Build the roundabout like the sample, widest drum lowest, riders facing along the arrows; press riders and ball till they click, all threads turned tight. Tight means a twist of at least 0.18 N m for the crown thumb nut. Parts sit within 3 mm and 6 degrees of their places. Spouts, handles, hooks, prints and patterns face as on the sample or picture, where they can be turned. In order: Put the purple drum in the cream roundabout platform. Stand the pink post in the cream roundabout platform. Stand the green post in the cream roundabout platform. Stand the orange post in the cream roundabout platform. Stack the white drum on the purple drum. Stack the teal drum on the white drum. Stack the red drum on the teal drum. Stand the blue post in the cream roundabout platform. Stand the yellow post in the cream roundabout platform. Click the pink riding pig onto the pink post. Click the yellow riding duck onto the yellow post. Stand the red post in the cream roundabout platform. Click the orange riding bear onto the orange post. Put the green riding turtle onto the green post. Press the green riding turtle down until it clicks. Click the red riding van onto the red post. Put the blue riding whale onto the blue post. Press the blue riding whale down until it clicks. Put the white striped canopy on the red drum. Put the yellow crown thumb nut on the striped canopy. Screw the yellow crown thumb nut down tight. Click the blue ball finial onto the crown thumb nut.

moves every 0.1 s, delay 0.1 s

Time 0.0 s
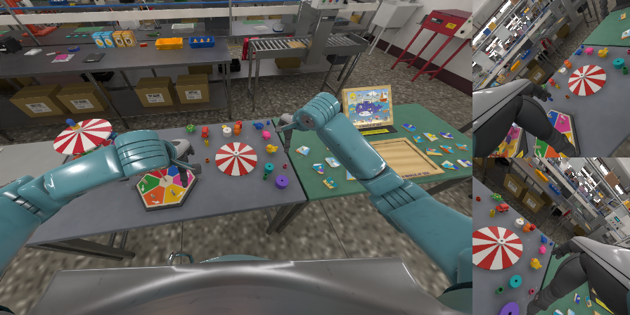C552 R544606354500600500496500600096t515488623i521606624m504606625e593586282 L462602318500600500503500400096t515512623i521394624m504394625e394575277

hold
L498495501500501500500
L495488502500502500500
L486484504500505500500
L476484507500508500500
L466487510500511500500
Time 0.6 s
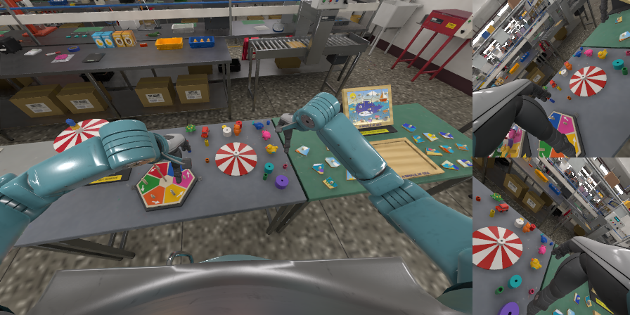C552 R544606354500600500496500600096t515488623i521606624m504606625e593586281 L458597319500600500498500400096t515512623i521394624m504394625e391572276

L459490513500513500500
L455493514500514500500
L453495514500514500500
L453498515500514500500
L454500515500514500500
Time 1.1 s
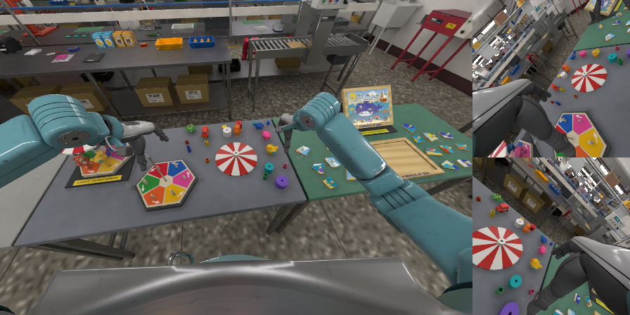C552 R544606354500600500496500600096t515488623i521606624m504606625e593586282 L435592327500600499473499404096t515512623i521394624m504394625e374559260

L458502513501512500500
L464503511501511500500
L472504509500509500500
L480503507500506500500
L489502504500503500500
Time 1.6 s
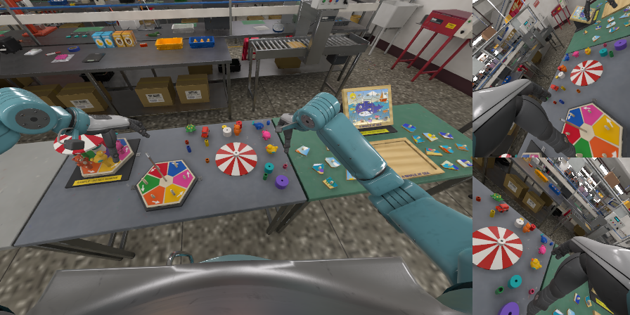C552 R544606354500600500496500600096t515488623i521606624m504606625e593586282 L415594333500600500455500411096t515512623i521394624m504394625e368551250

L496501501
hold
hold
hold
B502504501
B506514505
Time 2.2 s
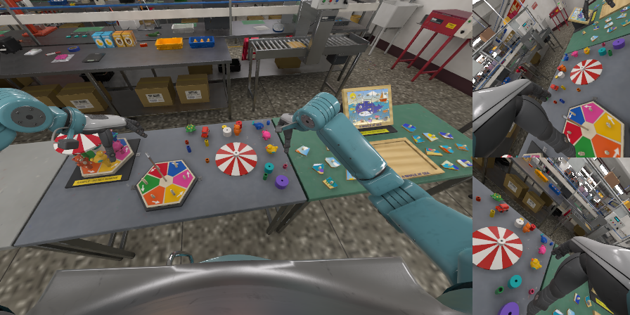C552 R544606354500600500496500600096t515488623i521606624m504606625e593586282 L414594333500600500453500412096t515512623i521394624m504394625e368551249

B510527511
B515539515
B519548518
B520553521
B520554521
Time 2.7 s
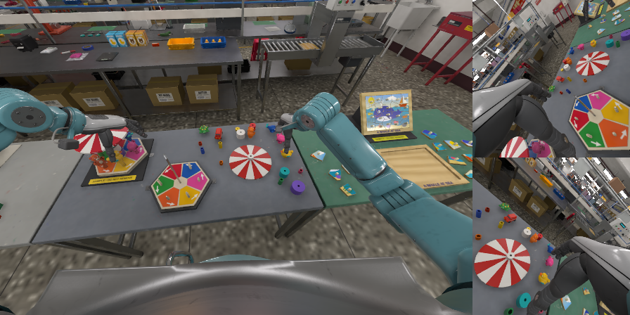C552 R544606354500600500496500600096t515488623i521606624m504606625e593586282 L414594333500600500453500412096t515512623i521394624m504394625e368551249

B520552520
B518547518
B515538515
B510526510
B505512505
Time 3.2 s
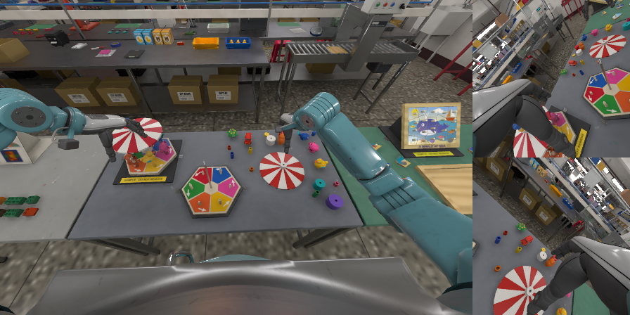C552 R544606353501600500496500600096t515488623i521606624m504606625e594586281 L414594333501600500453500412096t515512623i521394624m504394625e369551249

hold
hold
hold
hold
hold
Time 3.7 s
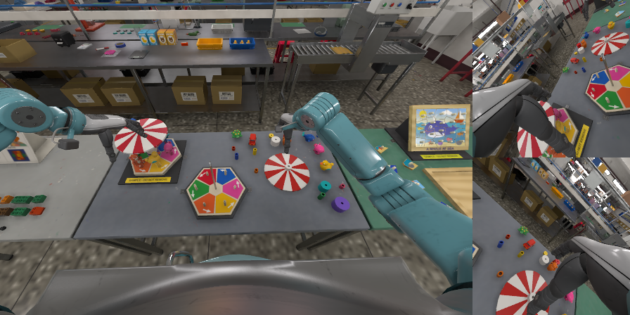C552 R544606354500600500496500600096t515488623i521606624m504606625e592586282 L413594333500600500453500412096t515512623i521394624m504394625e367551249

hold
hold
hold
hold
R506496497500500501500t500503501i500497501m500497500
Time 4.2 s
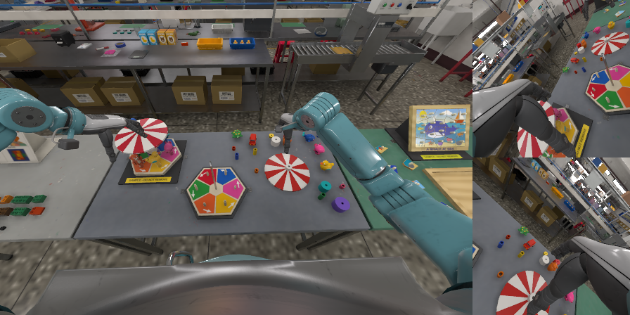C552 R544606354500600500496500600096t515488623i521606624m504606625e593586282 L414594333500600500453500412096t515512623i521394624m504394625e368551249

R514495492500499502500t500505501i500495501m500495500
R524504487500499503500m500495500
R532517483500499505500t500504500i500496500m500495500
R538526480499498506500t500510502i500494501
R541531478499498507500t500501500i500499500
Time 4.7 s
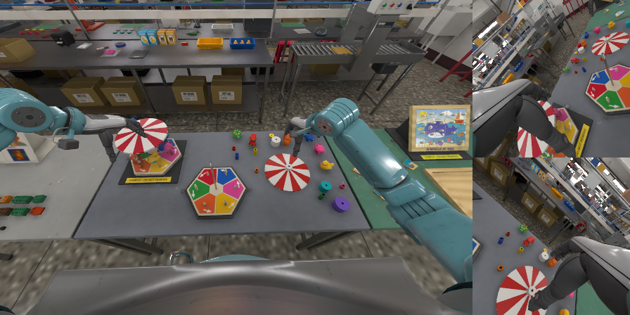C552 R553608349495600500495500600092t515493624i521600625m504601625e602586273 L414594333500600500453500412096t515512623i521394624m504394625e368551249

R541533478499498507500
R541533478500498507500
R541533479500498507500
R540534479499498507500
R540534479499497507500
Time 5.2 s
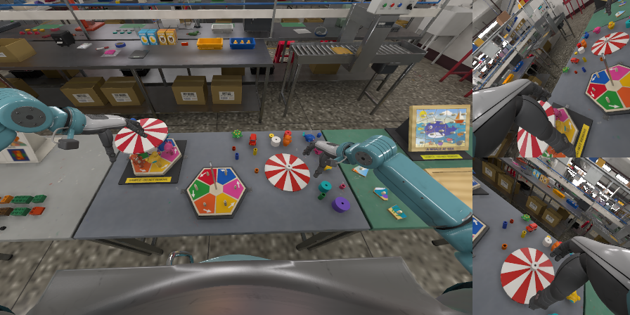C552 R574626337482598499491500600089t515495624i521599625m504599625e619582249 L414594333500600500453500412096t515512623i521394624m504394625e368551249

R540533478499497507500
R541533478499498507500
R541533479499499507500
R541534480499498507500
R540533480499498507500
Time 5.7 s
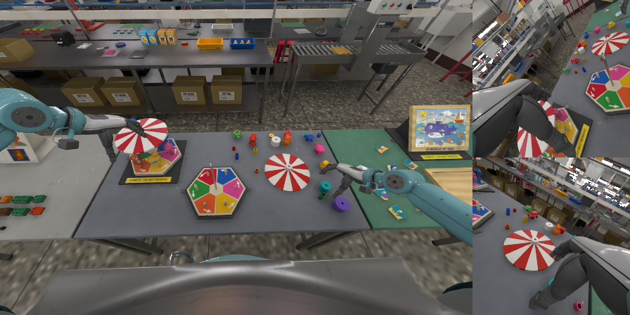C552 R596644325469595496487500599089t515495624i521599625m504599625e626573237 L414594333500600500453500412096t515512623i521394624m504394625e368551249

R535530480499498506500
R530526483499498505500
R522520488500498504500
R515514492500498503500
R508507496
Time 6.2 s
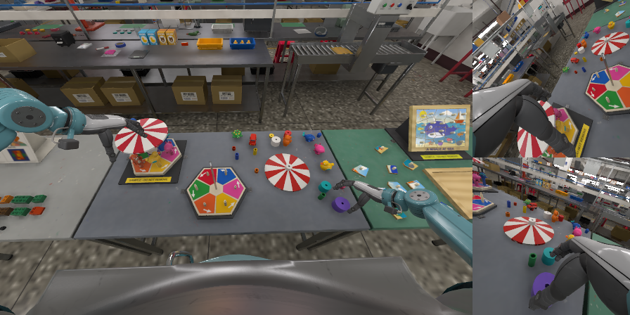C552 R614659315459591493483500599089t515495624i521599625m504599625e620583236 L414594333500600500453500412096t515512623i521394624m504394625e368551249

hold
R500500499
hold
R500501500t500503500i500497500m500497500
R501510501t500509500i500492500m500492500
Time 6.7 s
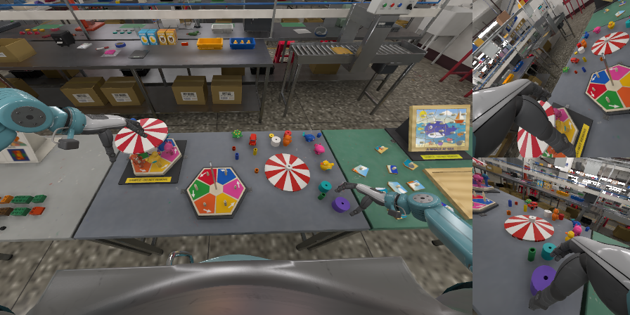C552 R616660314458591493482500598089t515495624i521599625m504599625e619584237 L414594333500600500453500412096t515512623i521394624m504394625e368551249

R501518500t500513500i500488500m500488500
R500518500t500512500i500489500m500488500
R500513500t500512500i500489500m500488500
R500506500499501499500t500512500i500488500m500488500
Rt500511500i500488500m500488500
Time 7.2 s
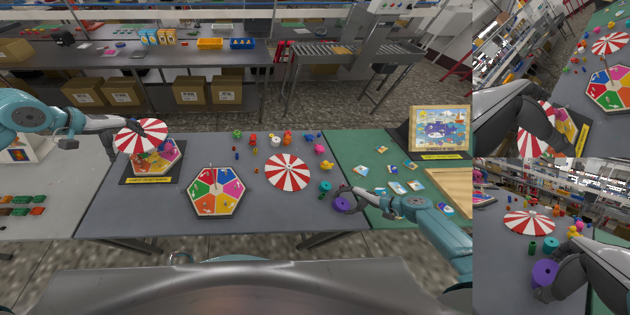C552 R616667314458590493482500598060t515509624i521584626m504584625e615588241 L414594333500600500453500412096t515512623i521394624m504394625e368551249

R500500500500500500500t500504500i500498500m500500499
Rt501516498i500493499m500498499
Rt501528495i499487498m500495498
Rt502529494i499483497m500492498
R500498500t502530493i499479496m500488497
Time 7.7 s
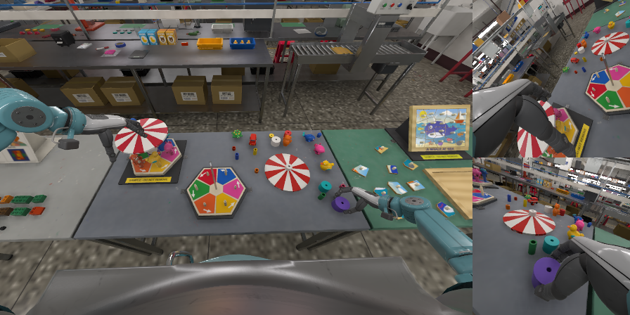C552 R616668314458591493483500599052t515513624i521581626m504581625e615588241 L414594333500600500453500412096t515512623i521394624m504394625e368551249

R499490500
R497480501m501488498
R488471502500499500500
R478466503500498500500
R466467504500497500500
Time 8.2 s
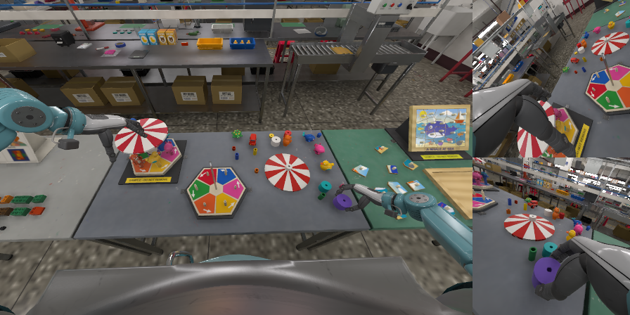C552 R613660315459591492483500598051t515514624i521580625m504580625e619584236 L414594333500600500453500412096t515512623i521394624m504394625e368551249

R457470505500497500500
R451474506500497501500
R449477507500497501500
R448479508500497501500
R448479508500498501500
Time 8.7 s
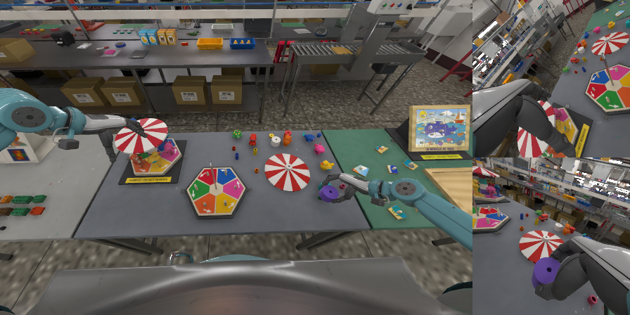C552 R591645318460591490477501597051t515514624i521580626m504580625e626574234 L414594333500600500453500412096t515512623i521394624m504394625e368551249

R449479507500498501500
R449479507500497500500
R449480507500497500500
R449480507500498501500
R449480507500498501500
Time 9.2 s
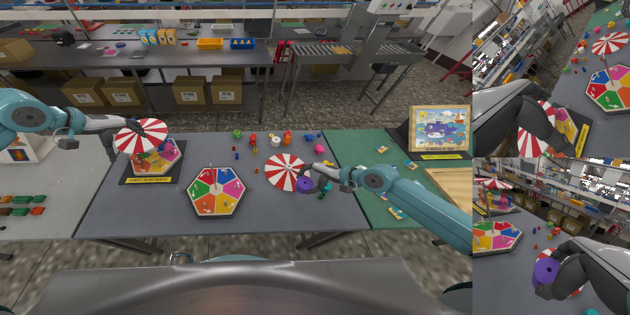C552 R563633321460591488472501596051t515514624i521580626m504580625e623579241 L414594333500600500453500412096t515512623i521394624m504394625e368551249

R449479507500497501500
R448479508500497500500
R448480508500498500500
R449480507500498500500
R449479507500497501500
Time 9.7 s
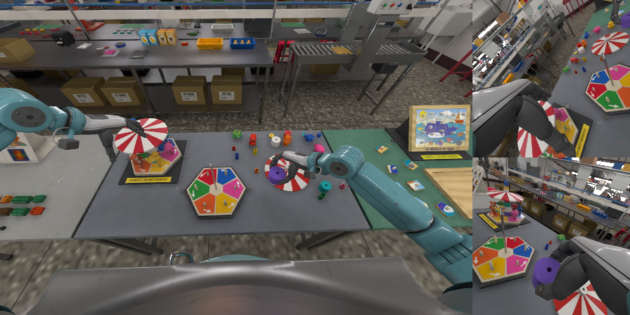C552 R535622325460591486468501595051t515514624i521580625m504580625e609591255 L414594333500600500453500412096t515512623i521394624m504394625e368551249

R449479507501497501500
R449480507500497500500
R449480507500497500500
R449480507
R449480507500498500500
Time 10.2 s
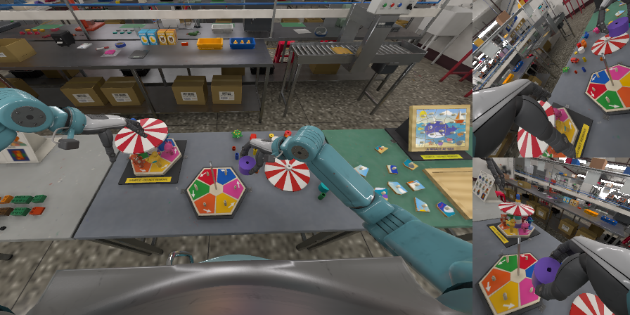C552 R507611329461591484463501593051t515514624i521580625m504580625e588596272 L414594333500600500453500412096t515512623i521394624m504394625e368551249

R449482507500497500500
R452486506501497500500e462490523
R459492505501498501500e473486521
R472501504500499501500e484490513
R484508503
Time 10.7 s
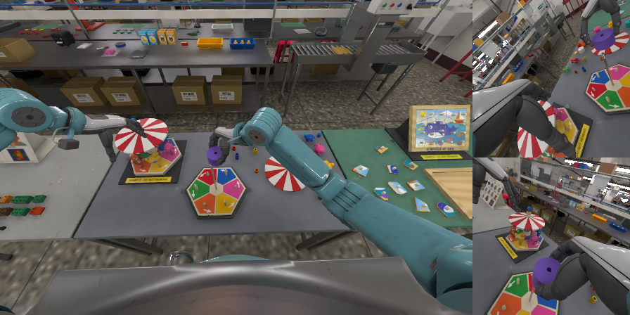C552 R481603332462591482459500591051t515514624i521580625m504580625e567591286 L414594333500600500453500412096t515512623i521394624m504394625e368551249

R493507501
hold
hold
hold
hold
hold
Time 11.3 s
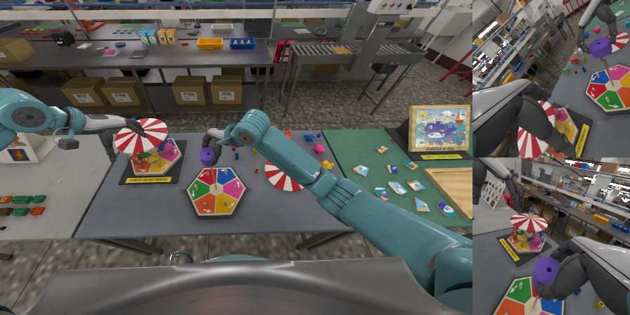C552 R476606333461591482458500591051t515514624i521580625m504580625e564591287 L414594333500600500453500412096t515512623i521394624m504394625e368551249

R500502499501499499500
R500503499501499498500
R500505499
R500507500
R500513500
R500519500
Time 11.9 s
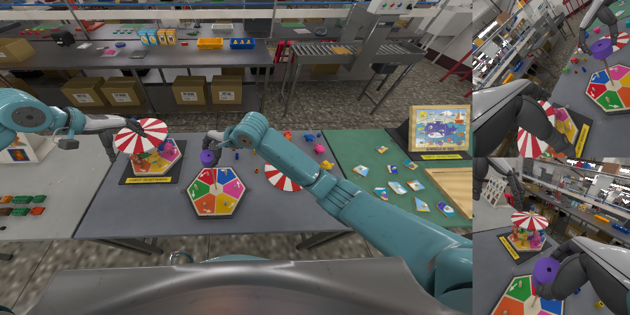C552 R477608333463591482458500591051t515514624i521580625m504580625e564591286 L414594333500600500453500412096t515512623i521394624m504394625e368551249

R500527500
R500534500
R500541500
R500547500
R500550500
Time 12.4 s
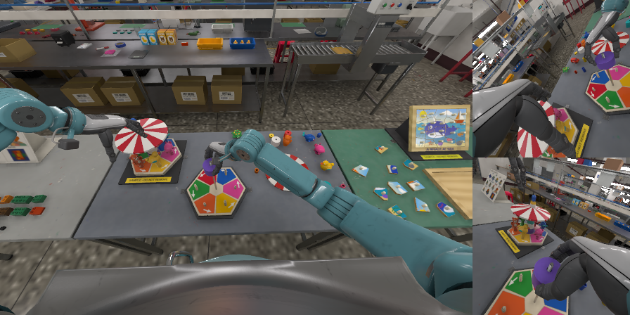C552 R476624333463591482458500591051t515514624i521580625m504580625e565596281 L414594333500600500453500412096t515512623i521394624m504394625e368551249

R500549500
R500545500
R500540500
R501535500
R500529500
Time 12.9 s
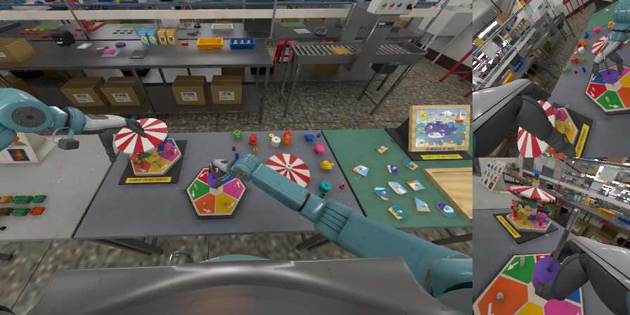C552 R476649333463591482458500591051t515514624i521580625m504580625e562601275 L414594333500600500453500412096t515512623i521394624m504394625e368551249

R500524500
R500520500
R500514500
R500509500
hold
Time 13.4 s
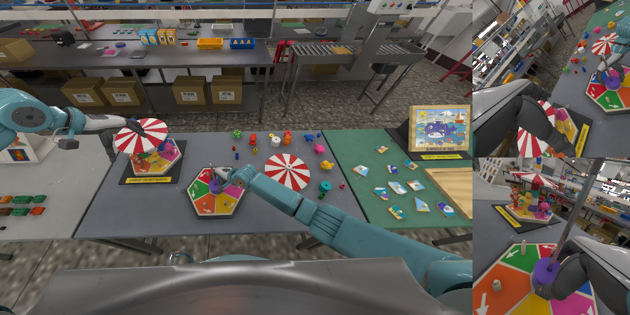C552 R476661333463591482458500591051t515514624i521580625m504580625e559601274 L414594333500600500453500412096t515512623i521394624m504394625e368551249

R500501500
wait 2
R500501500t501515498i499490499m500494499
Rt501500500i500499500m500499500
Rt500499500i500501500m500501500
R501500500t500499500i500502500m500502500
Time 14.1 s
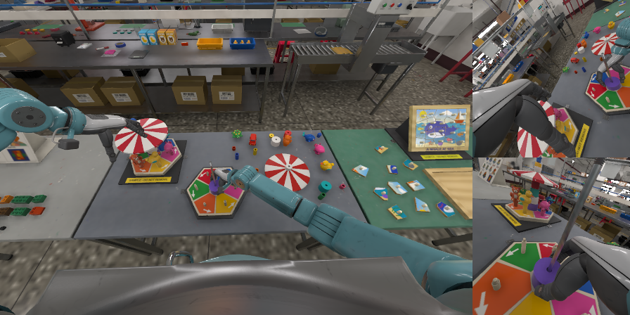C552 R476663333463591483458500591054t516511624i521581626m504580625e558601273 L414594333500600500453500412096t515512623i521394624m504394625e368551249

R500498500t500499500i500502500m500503500
R501496500t500498500i500503500m500503500e504498503
R505489502t499492500i500508500m500508500
R511483503i500508500m500508500
R521479504i500505500m500505500
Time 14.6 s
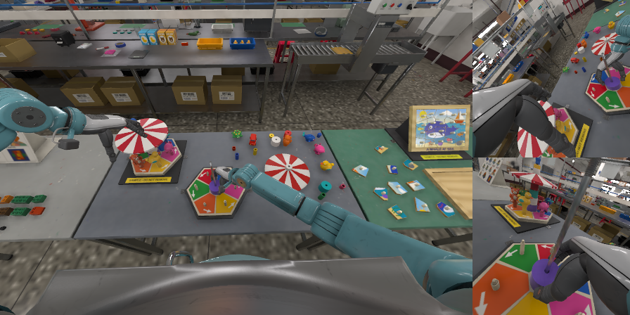C552 R478659333463591483458500591066t515506624i522587626m504587625e561601274 L414594333500600500453500412096t515512623i521394624m504394625e368551249

R532479504t500498500
R543485504
R550492503
R553498502t500501500
R554502501
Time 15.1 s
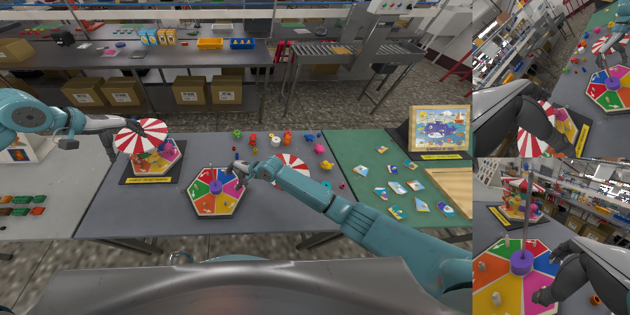C552 R499652335463591483458500591072t515503624i522590626m504590625e578599273 L414594333500600500453500412096t515512623i521394624m504394625e368551249

R554505501
R554505501
R554505501
R554505501e532482493
R553505501501502498500
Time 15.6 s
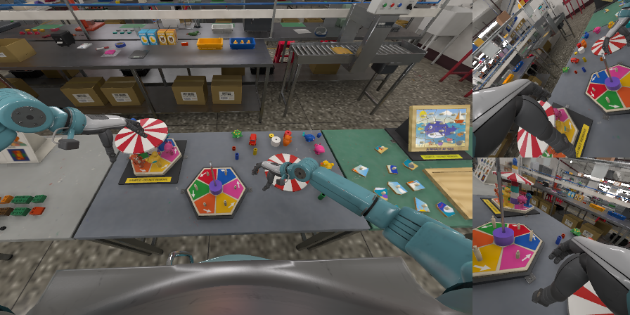C552 R529654336463591483458500591072t515503624i522590626m504590625e598593268 L414594333500600500453500412096t515512623i521394624m504394625e368551249

R553505501502503495500
R552505499502504494500
R553504500502504493500
R553505500502504493500
R553505500503505493500
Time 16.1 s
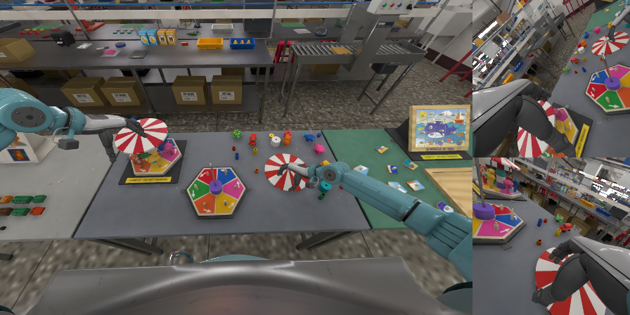C552 R558656336471595488463500593072t515503624i522590626m504590625e612584262 L414594333500600500453500412096t515512623i521394624m504394625e368551249

R553505500503505493500
R553505500502504493500
R552505500502504494500
R552505501502504493500
R553505501502504493500
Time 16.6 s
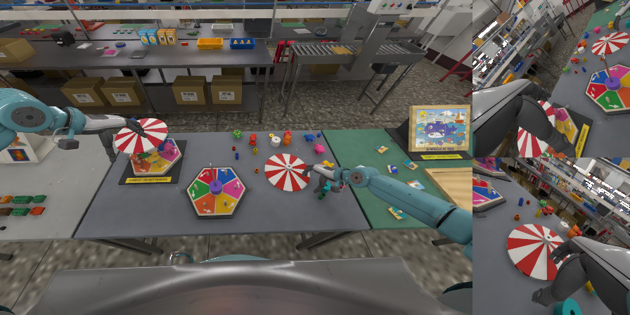C552 R587659336482598495471500596072t515503624i522590626m504590625e620578256 L414594333500600500453500412096t515512623i521394624m504394625e368551249

R553505500502505493500
R553506500501505493500
R552507501501504493500
R546507501501504494500
R539506501501503494500
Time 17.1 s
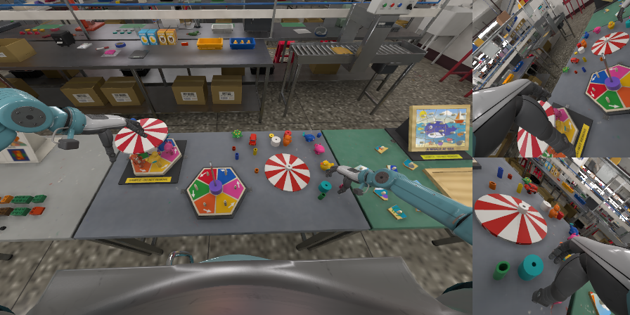C552 R616662337494600498479500598072t515503624i522590626m504590625e622576254 L414594333500600500453500412096t515512623i521394624m504394625e368551249

R530505501501502495500
R521503501501502497500
R510502500
hold
hold
